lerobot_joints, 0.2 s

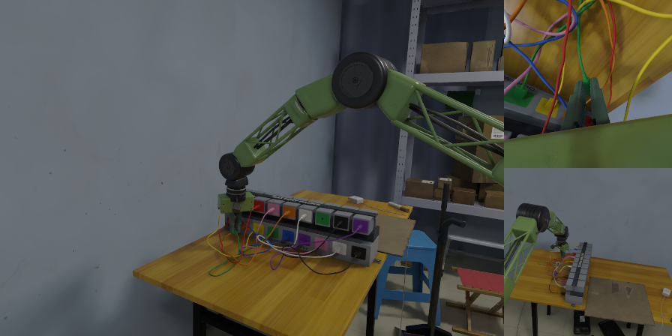R joints 6 58 70 -5 48 35, 1076 -117 53, 8 -7 -99, 62 79 0, 10. Torso joints 574. Base. Camera 457 751 472, 53 -83 -18, -84 -54 1
{"j1.pos": 5.8, "j2.pos": 57.6, "j3.pos": 69.8, "j4.pos": -4.5, "j5.pos": 47.8, "j6.pos": 35.3, "grip.pos": 10, "t1.pos": 574.2, "forward.pos": 0.0, "left.pos": 0.0, "turn_left.pos": 0.0}

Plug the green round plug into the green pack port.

{"j1.pos": 5.3, "j2.pos": 55.1, "j3.pos": 69.6, "j4.pos": -5.0, "j5.pos": 50.7, "j6.pos": 41.8, "grip.pos": 0, "t1.pos": 574.2, "forward.pos": 0.0, "left.pos": -0.1, "turn_left.pos": 0.0}
